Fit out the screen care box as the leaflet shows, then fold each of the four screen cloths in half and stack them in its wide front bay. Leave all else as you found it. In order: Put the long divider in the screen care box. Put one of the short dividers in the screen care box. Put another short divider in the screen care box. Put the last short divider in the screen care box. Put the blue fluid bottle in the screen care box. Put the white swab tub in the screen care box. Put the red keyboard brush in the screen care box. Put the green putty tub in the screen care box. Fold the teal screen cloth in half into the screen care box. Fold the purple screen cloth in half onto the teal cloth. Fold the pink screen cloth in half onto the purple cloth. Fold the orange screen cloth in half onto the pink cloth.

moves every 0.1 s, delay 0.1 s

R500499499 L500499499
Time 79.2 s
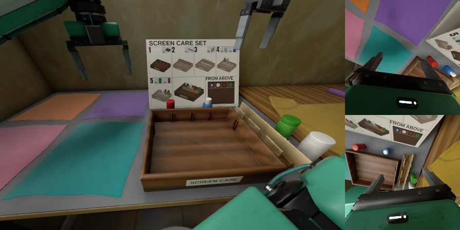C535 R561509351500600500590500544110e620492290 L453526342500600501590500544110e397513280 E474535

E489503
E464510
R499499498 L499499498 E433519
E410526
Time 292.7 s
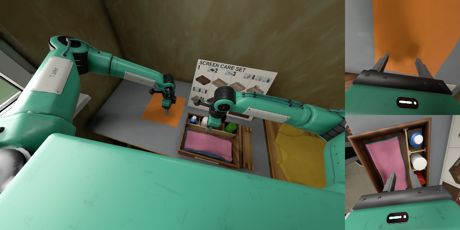C558 R545636323500600499528501596038e630583294 L493654363500600500528500596077e410556346 E512557

R468500536 L477495512
R468500535501500500505 L481499510500500500495
R468499536 L483501509
R469499536501500500503 L483501509501500501494
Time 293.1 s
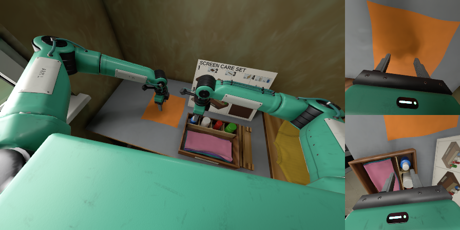C558 R531636339500600499528500596043e614583306 L484652368501600500528500596067e403556343 E512557

R469500535 L484501508
R470502534 L484501508500500500495
R476508529 L483501509
R482515523501501501500e475504509 L483501509500500500495
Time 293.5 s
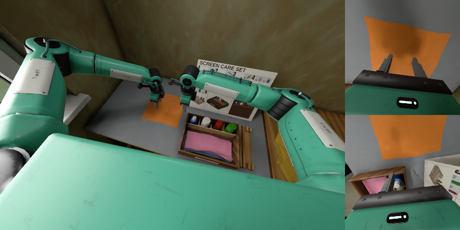C558 R518637355501600499528500596046e599583314 L476653373500600500528500596056e399556341 E512557

R485520520e477505507 L484501508e494499497
R487521518 L485501508500500500495
R492530514 L484500509
R496538508 L484501508
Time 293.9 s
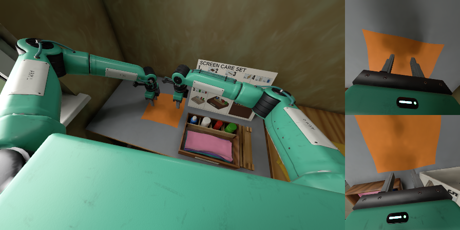C558 R511645364500600500529500596046e590587316 L469654377500600500528500596046e395556339 E512557

R500527503 L491500504
R501508500 L498499500
hold
R501499499500500500500
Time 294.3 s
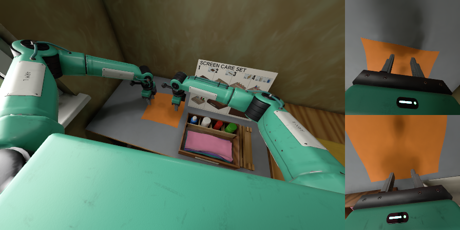C558 R510655365500600500529500596046e588590315 L466654379500600500528500596046e393556338 E512557

R501499499
R501501499 L501501499
R502513498500499500500 L502512498
R503524498 L503523497
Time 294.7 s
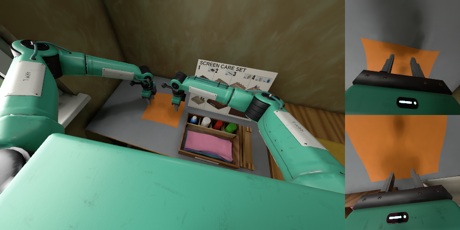C558 R510655366500600500528500596046e588591315 L466655379500600500528500596046e394557339 E512557

R503521498 L502521497
R502510499 L501510498
R501505499 L501504498501499500500
R500504498 L501503499
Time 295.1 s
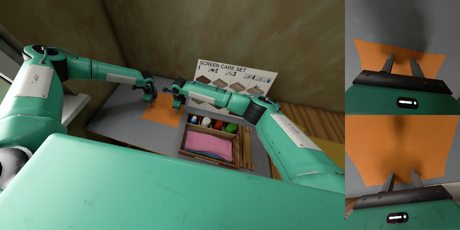C558 R511663365500600500528500596046e587594313 L466663378500600500528500596046e396561339 E512557

L500502499
R500502499 L500502499
hold
hold
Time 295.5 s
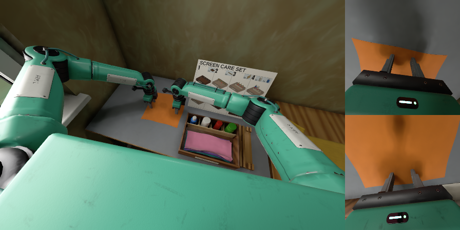C558 R511664366500600500528500596046e587595314 L466663379500600501527499596046e396561340 E512557

R501501499500500500493 L500502499499500500493
hold
hold
hold
R500501499500500500494 L500502498500500500494
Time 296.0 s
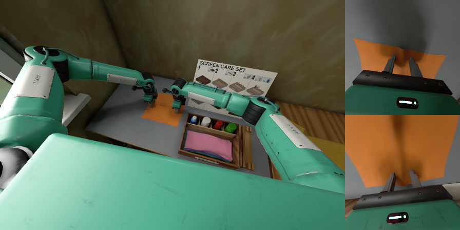C558 R511664366500600500528500596039e587595314 L466663379500600501527499596039e396561340 E512557

hold
hold
hold
R501501499500500501494 L500502498499500501494
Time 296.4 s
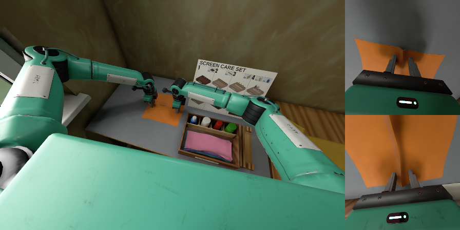C558 R511664366501600500528500596034e587595314 L466663379501600501527499596033e396561340 E512557

hold
hold
hold
R501502499500500500494 L500502498500500500494
hold
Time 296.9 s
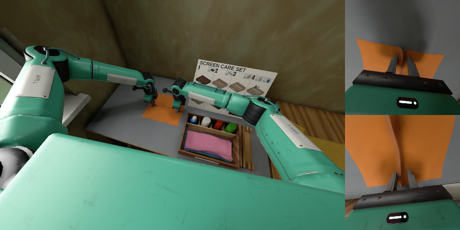C558 R511664366500600500528500596028e587595314 L466663379500600501528499596028e396561340 E512557

L500502498499500500500
hold
R501501498500500500494 L500502498499500500494
hold
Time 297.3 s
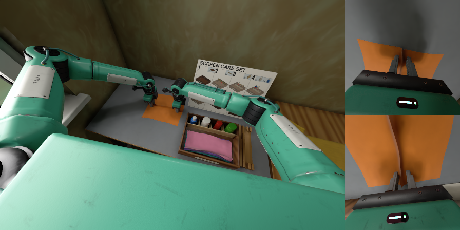C558 R511664366500600500528500596016e587595314 L466663379500600501528499596016e396561340 E512557

hold
hold
R501502499500500500494 L500502498500500500494
hold
hold
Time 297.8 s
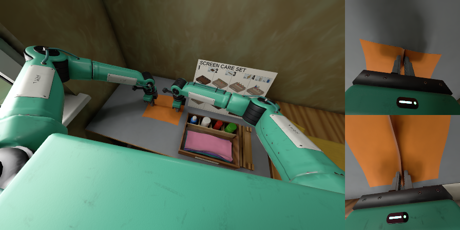C558 R511664366500600500528500596011e587595314 L466663379500600501528499596011e396561340 E512557

hold
R501501499500500500497 L500502499499500500497
R501501499500500500497 L500502499499500500504
hold
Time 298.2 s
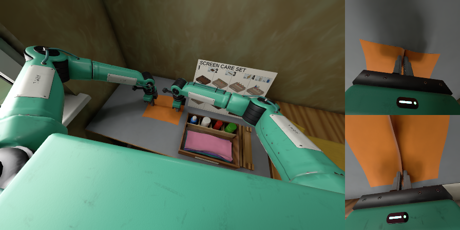C558 R511664366500600500528500596007e587595314 L467663379500600500528500596006e396561340 E512557

L499502498500500500514
R501502499500500500495 L499502498500500500495
hold
L500502499
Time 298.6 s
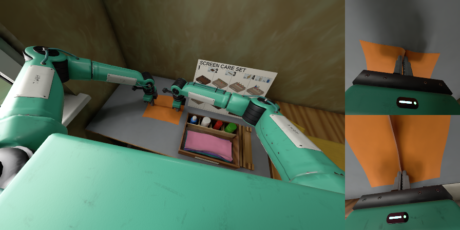C558 R511664366500600500528500596002e587595314 L466663379501600501528499596002e396561340 E512557

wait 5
R501499499 L500499499
R501496499 L500496499
R501491499 L500491499
R501486499 L500486499
